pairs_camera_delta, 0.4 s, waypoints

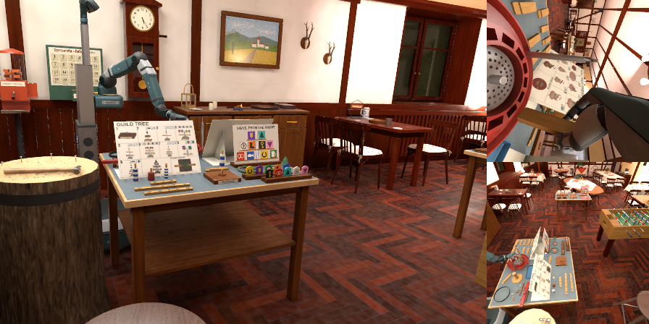R -363 -200 2186, 29 75 -59, 96 -24 16, 13, tips 12 25 125, 16 61 125, 7 45 63. Base. Camera 1311, 5 -97 -25

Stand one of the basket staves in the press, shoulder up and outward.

position x=+1 y=+7 z=+4 rotation rx=-0.2 ry=-0.2 rz=+0.1 grip=-13 thumb thumb_x=+2 thumb_y=+12 thumb_z=-2 index index_x=+1 index_y=-11 index_z=-4 middle middle_x=+0 middle_y=+0 middle_z=+0 | base forward=+0 left=+0 turn_left=+0.0
